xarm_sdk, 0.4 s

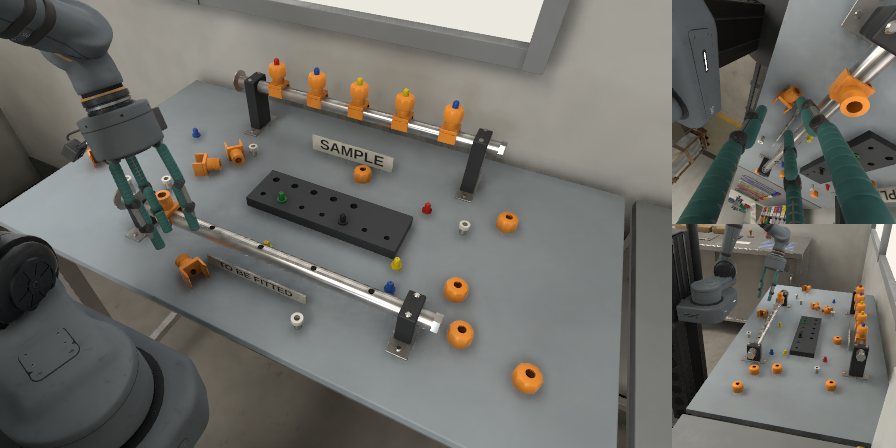R 322 111 98, -17 -38 -91, 35 84 -41, 54. Base. Camera -3 -333 600, 64 30 -71, 43 -90 1
arm.set_servo_cartesian([321.9, 110.8, 97.8, -155.7, -0.3, 157.0])
arm.set_gripper_position(360)
base.move(0.0, 0.0, 0.0)

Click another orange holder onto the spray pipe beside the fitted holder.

arm.set_servo_cartesian([320.9, 110.4, 80.9, -155.5, -0.4, 156.5])
